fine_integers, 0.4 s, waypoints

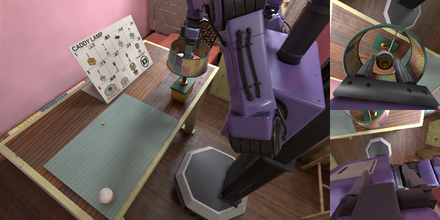R 147 -145 1166, 0 0 -100, 0 -100 0, 94. L 374 -116 1015, 0 0 -100, -20 98 0, 56. Base. Camera 175 546 1436, 26 -58 -77, -89 -46 5
14730,-14453,116609,-31410,-1,22,9400,37439,-11578,101504,3091,-31229,-51,5581,0,0,0

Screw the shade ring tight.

14730,-14454,116634,-31409,0,20,9400,37425,-11606,101420,4307,-31085,-52,3281,0,-6,0
